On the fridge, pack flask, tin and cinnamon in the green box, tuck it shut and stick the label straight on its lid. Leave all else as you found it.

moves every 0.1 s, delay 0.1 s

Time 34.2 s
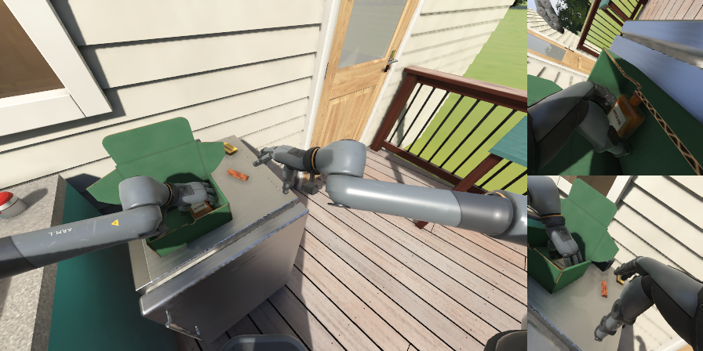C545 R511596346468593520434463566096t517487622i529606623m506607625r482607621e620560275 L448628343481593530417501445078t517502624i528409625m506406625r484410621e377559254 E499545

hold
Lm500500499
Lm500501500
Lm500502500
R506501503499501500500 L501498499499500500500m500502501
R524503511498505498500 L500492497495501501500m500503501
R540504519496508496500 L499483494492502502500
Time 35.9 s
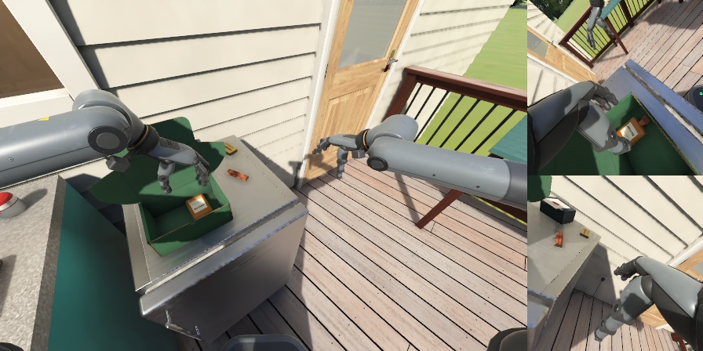C545 R562603369488599510459485590096t517487622i529606623m506607625r482607621e625547266 L453586331489599496415489449070t516496624i528410625m506410625r484410621e379538254 E499545

R547505522496509496500e497501507 L500478491501496493500
R547506523496509496500 L500493498
R546507525496509496500
R547506524496509496500
R546505522497509496500
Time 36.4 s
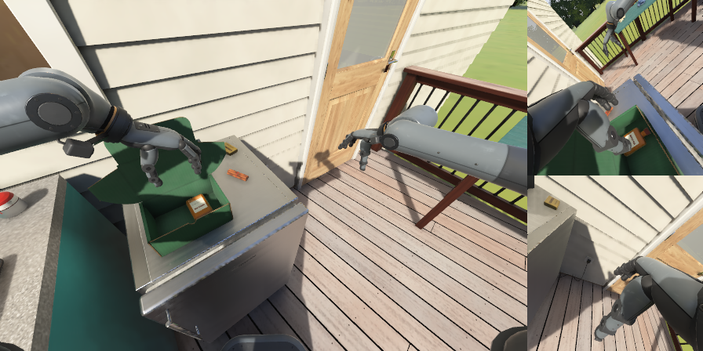C545 R588606381496600504474495597096t517487622i529606623m506607625r482607621e622547271 L453575327501600498417499444070t517497624i527410625m506410625r484410621e379530245 E499545

R539504518498507497500
R521502510499504498500
hold
L500500500
hold
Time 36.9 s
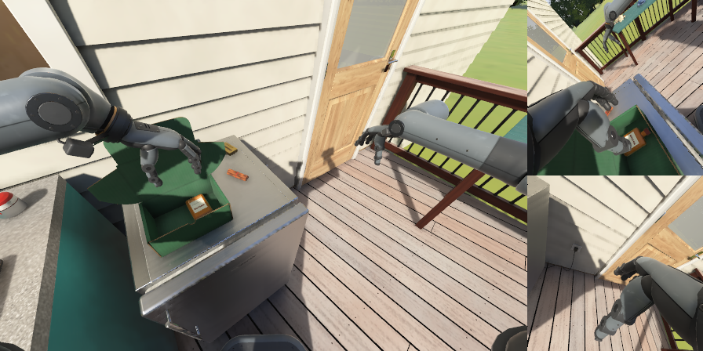C545 R604607388500600500484500599096t517487622i529606623m506607625r482607621e620550276 L453575327501600498417499444070t517497624i527410625m506410625r484410621e379530245 E499545

R500500499
hold
B500500504
B500500514
B500500527
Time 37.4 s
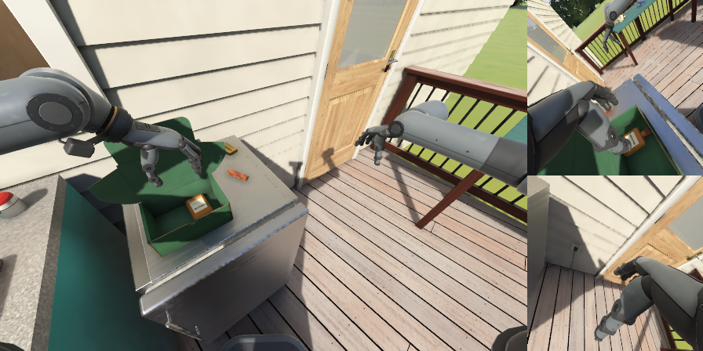C545 R604608388500600500484500599096t517487622i529606623m506607625r482607621e620550276 L453575327501600498417499444070t517497624i527410625m506410625r484410621e379530245 E499545

R498499501 L498500499 B500500541
R497499501 B500500552
B500500561
R498499500 L499500500 B500500567
L499500500 B500500573
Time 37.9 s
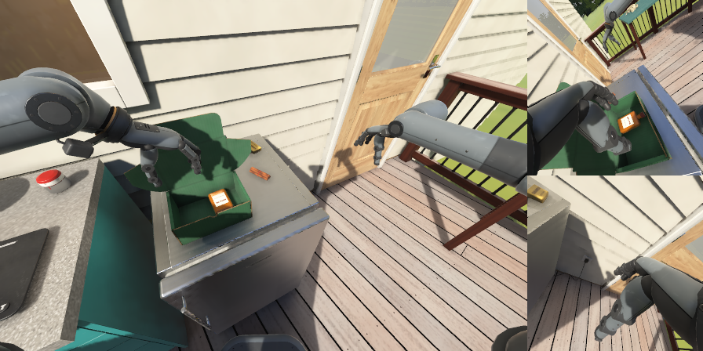C545 R603607388500600500484500599096t517487622i529606623m506607625r482607621e620550276 L453575327501600498417499444070t517497624i527410625m506410625r484410621e379530244 E499545

R499500500500499500500 B500500578
L499500499 B500500580
B500500578
B500500576
B500500570
